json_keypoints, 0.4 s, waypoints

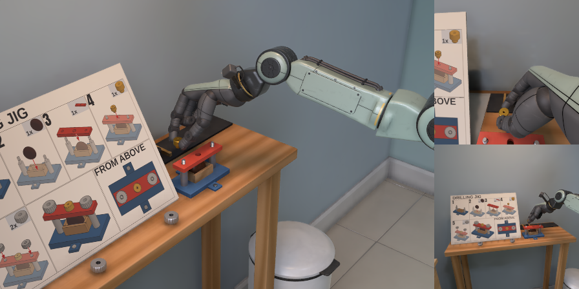R 528 -429 93, 59 14 -80, 24 -97 1, 6, tips 19 38 149, 21 72 150, 8 54 75, -13 52 68. Base. Camera 945 727 801, -34 -79 -51, -92 40 0
{"arm": {"points": [456.8, -445.3, 188.9, 524.4, -416.3, 93.2, 530.6, -441.6, 93.4], "thumb": [19.2, 38.0, 148.5], "index": [21.1, 72.1, 150.1], "middle": [8.3, 54.2, 75.3], "ring": [-13.2, 51.7, 67.7]}, "base": [0.0, 0.0, 0.000]}

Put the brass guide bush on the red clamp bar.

{"arm": {"points": [424.2, -407.0, 189.5, 494.5, -385.2, 94.2, 497.9, -405.0, 94.3], "thumb": [21.6, 52.9, 144.3], "index": [23.4, 57.4, 145.3], "middle": [8.2, 54.2, 75.2], "ring": [-13.2, 51.8, 67.8]}}
